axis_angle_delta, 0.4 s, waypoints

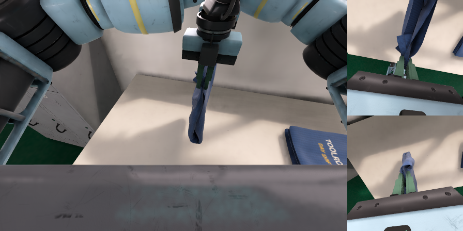R 573 -132 1205, 4 -1 -100, -26 -96 0, 7. L 379 -77 1203, -1 -1 -100, -25 -97 1, 8. Base. Head 0 52. Camera 91 1 1433, 62 0 -79, 0 -100 0

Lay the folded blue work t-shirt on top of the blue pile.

right position: 0.0 -0.1 0.0; rotation: 0.71 -0.59 0.39 0.1; gripper: 0.6
left position: 0.0 -0.1 0.0; rotation: 0.85 0.26 0.46 0.1; gripper: 0.5
base: -1.5 -5.6 0.0
head: -0.1 0.0
